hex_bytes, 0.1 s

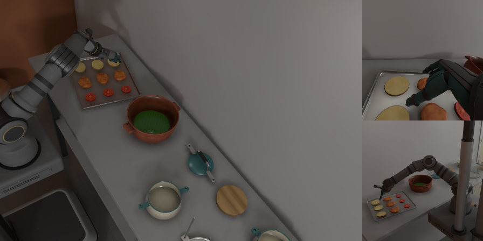R -181 1010 1154, 4 90 44, 99 1 -12, 50, tips 13 -3 105, 13 82 106, 5 37 63. Base. Camera 1082, 12 77 63, 99 -15 0

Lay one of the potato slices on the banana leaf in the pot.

8067FE8148037FE7F260D800800800800800800800800800800800800
